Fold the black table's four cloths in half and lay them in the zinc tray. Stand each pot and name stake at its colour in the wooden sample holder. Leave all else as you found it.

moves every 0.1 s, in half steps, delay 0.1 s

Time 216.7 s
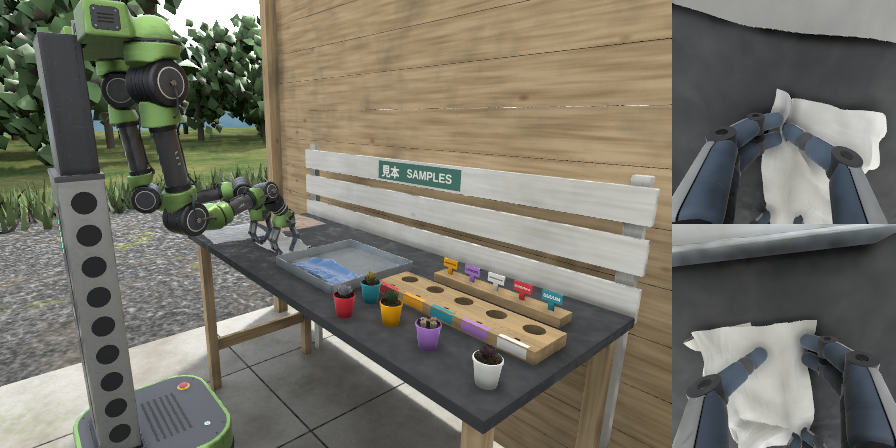C514 R452626642500600500420500441036t500473645i512526647m488527647e390575560 L425627675500600500581500559000t500507642i512491644m488492644e327576641

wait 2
R498502499
R498506499
R498510499
R500512500m500499500
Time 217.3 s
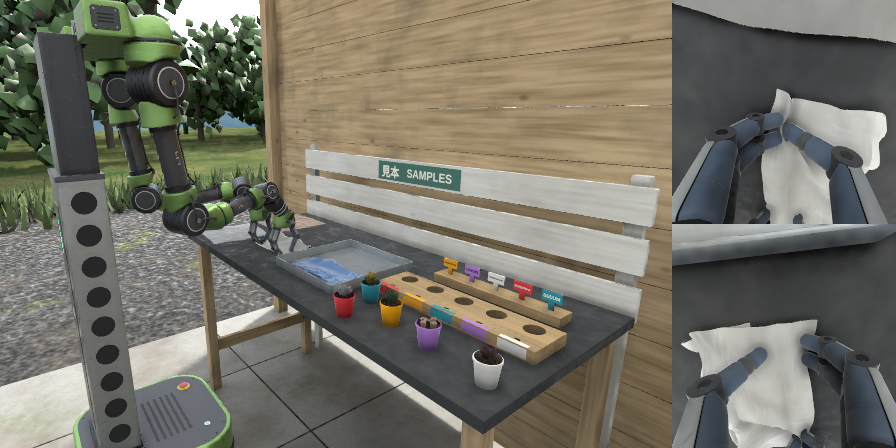C514 R452627642500600500420500441036t500473645i512526647m488526647e390575560 L425627675500600500581500559000t500507642i512491644m488492644e327576641

R500510500m500499500
R498508499
R498504499m500499500
hold
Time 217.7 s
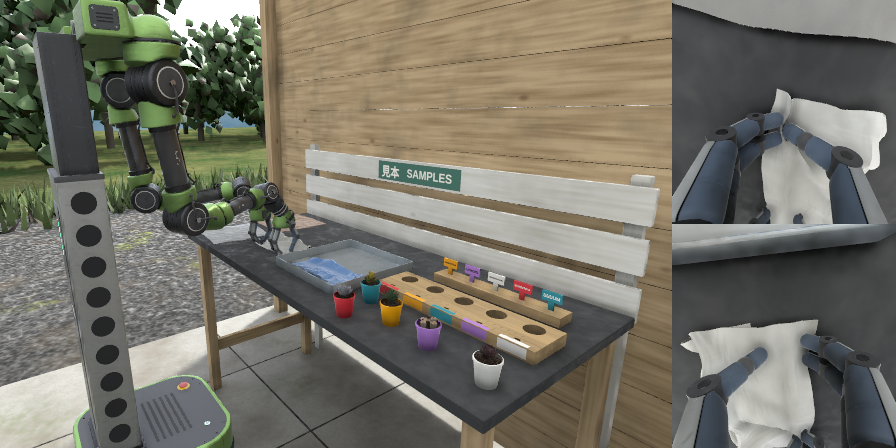C514 R452627643500600500420500440036t500473645i512526647m488527647e391575560 L425627675500600500581500559000t500507642i512491644m488492644e327576641

hold
Rt500503501i500496500m500495500
Rt500510497i500492498m500491498
R498502499t500521492i500483495m500483495
Rt500527488i500478492m500479492
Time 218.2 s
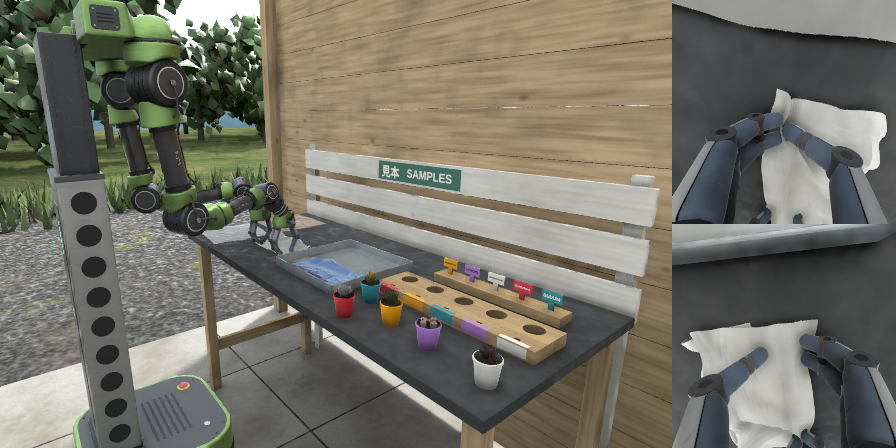C514 R452627643500600500420500440031t500475645i512524647m488524647e391575560 L425627675500600500581500559000t500507642i512491644m488492644e327576641

R500502500t500521490i500481493m500482493
Rt500510497i500489497m500489497
R498502499t500501502i500496501m500496501
R498504499t500497504i500500502m500500502
